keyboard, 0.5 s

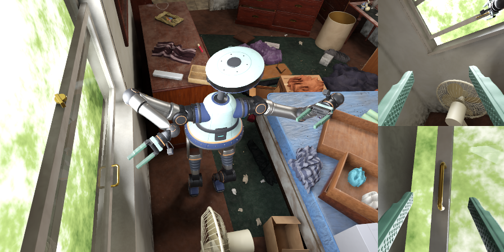R -247 953 525, -75 23 -62, -27 -96 -2, 80. L 560 870 690, -80 7 -59, -53 37 76, 80. Camera 2222, 0 79 61, 100 0 0

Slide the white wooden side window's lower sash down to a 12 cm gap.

esc
